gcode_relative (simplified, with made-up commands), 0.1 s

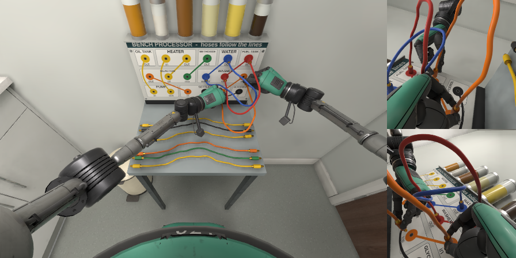R 635 -214 168, 71 46 -53, 6 71 70, 1, tips 11 36 124, 16 59 126, 7 45 64, -10 43 56, -22 41 51. L 628 -122 86, 69 -38 -61, -5 82 -57, 2, tips 13 -34 125, 17 -57 126, 7 -45 63, -10 -43 57, -22 -42 51. Base. Head 0 50. Camera 102 0 579, 60 0 -80, 0 -100 0

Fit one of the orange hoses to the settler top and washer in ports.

T1 G91 G1 X0.8 Y0.7 Z0.1 A0.0 B0.0 C0.0 S0.0
T2 G91 G1 X4.4 Y-1.5 Z1.2 A0.0 B0.0 C0.0 S0.0
T2 M100 (thumb) 0.0 -2.1 0.0
T2 M100 (index) 0.8 2.0 -0.1
